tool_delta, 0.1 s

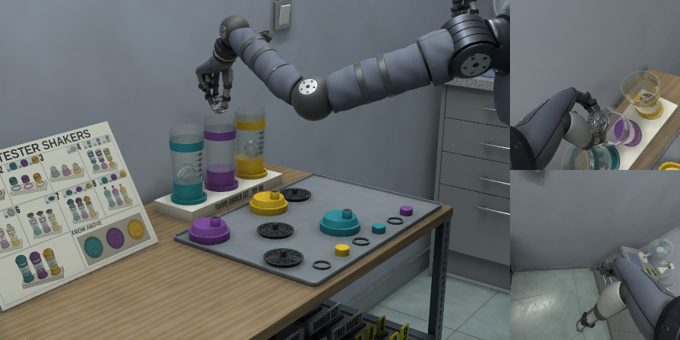R 568 289 2206, 0 100 0, -22 0 98, 96, tips 15 -12 123, 21 106 124, 4 106 125, -13 107 122, -28 104 102. L -92 479 2010, 0 100 0, 54 0 -84, 40, tips 15 -20 124, 24 -75 125, 6 -75 125, -10 -42 56, -22 -41 51. Base. Camera 738, 0 31 95, 100 0 0

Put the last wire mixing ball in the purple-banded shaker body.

R500500500 L499501518500500500485t501486497i499506499m500507498r500500500l500500500 B500500500
